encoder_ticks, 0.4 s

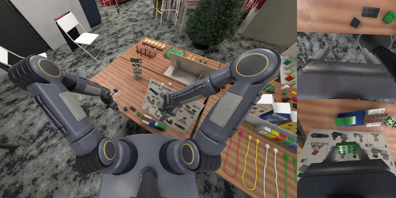R joints 2 37 24 134 -76 40 -67, 333 -127 171, 14 -6 -99, 41 91 0, 62. L joints 15 40 -1 114 -45 27 -11, 401 282 112, 0 0 -100, -59 -81 0, 107. Torso joints 576. Base. Head 0 58. Camera 41 0 835, 53 0 -85, 0 -100 0
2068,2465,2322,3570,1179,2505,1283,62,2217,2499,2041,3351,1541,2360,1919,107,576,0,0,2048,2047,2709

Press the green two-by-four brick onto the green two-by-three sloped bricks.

1996,2674,2251,3619,841,2514,1681,52,2217,2500,2040,3351,1541,2359,1919,107,576,0,0,2048,2048,2707
